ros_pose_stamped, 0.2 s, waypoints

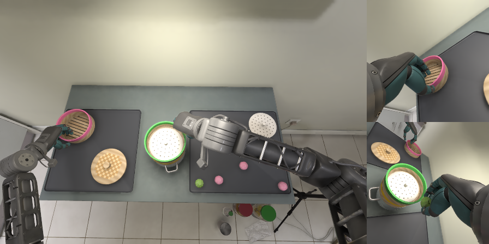R 413 -14 228, 18 -12 -98, 53 85 0, 28, tips 15 24 124, 24 67 125, 6 68 125, -10 44 55. L 423 499 85, 15 0 -99, -99 1 -15, 34, tips 15 -22 124, 21 -71 125, 4 -72 125, -13 -72 122. Base. Head 0 69. Camera 216 0 817, 36 0 -93, 0 -100 0
right_pose: {position: {x: 0.4127, y: -0.0138, z: 0.2280}, orientation: {x: 0.276, y: 0.955, z: -0.031, w: 0.102}}
right_gripper: {position: 0.0283}
right_thumb: {thumb_x: 0.0149, thumb_y: 0.0238, thumb_z: 0.1243}
right_index: {index_x: 0.0238, index_y: 0.0665, index_z: 0.1254}
right_middle: {middle_x: 0.0065, middle_y: 0.0676, middle_z: 0.1252}
right_ring: {ring_x: -0.0100, ring_y: 0.0436, ring_z: 0.0553}
left_pose: {position: {x: 0.4230, y: 0.4989, z: 0.0854}, orientation: {x: -0.703, y: 0.707, z: -0.055, w: 0.053}}
left_gripper: {position: 0.0341}
left_thumb: {thumb_x: 0.0152, thumb_y: -0.0224, thumb_z: 0.1240}
left_index: {index_x: 0.0209, index_y: -0.0714, index_z: 0.1254}
left_middle: {middle_x: 0.0040, middle_y: -0.0715, middle_z: 0.1254}
left_ring: {ring_x: -0.0128, ring_y: -0.0715, ring_z: 0.1217}
base: {forward: 0.0000, left: 0.0000, turn_left: 0.000}
head: {pan: 0.000, tilt: 1.200}

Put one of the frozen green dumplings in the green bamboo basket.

right_pose: {position: {x: 0.4199, y: 0.0308, z: 0.2260}, orientation: {x: 0.205, y: 0.973, z: -0.019, w: 0.103}}
right_gripper: {position: 0.0134}
right_thumb: {thumb_x: 0.0160, thumb_y: 0.0350, thumb_z: 0.1221}
right_index: {index_x: 0.0228, index_y: 0.0599, index_z: 0.1236}
right_middle: {middle_x: 0.0063, middle_y: 0.0620, middle_z: 0.1233}
right_ring: {ring_x: -0.0100, ring_y: 0.0437, ring_z: 0.0553}
left_pose: {position: {x: 0.4232, y: 0.4991, z: 0.0856}, orientation: {x: -0.703, y: 0.707, z: -0.055, w: 0.053}}
left_thumb: {thumb_x: 0.0149, thumb_y: -0.0217, thumb_z: 0.1240}
left_index: {index_x: 0.0210, index_y: -0.0720, index_z: 0.1252}
left_middle: {middle_x: 0.0039, middle_y: -0.0717, middle_z: 0.1253}
left_ring: {ring_x: -0.0122, ring_y: -0.0716, ring_z: 0.1220}
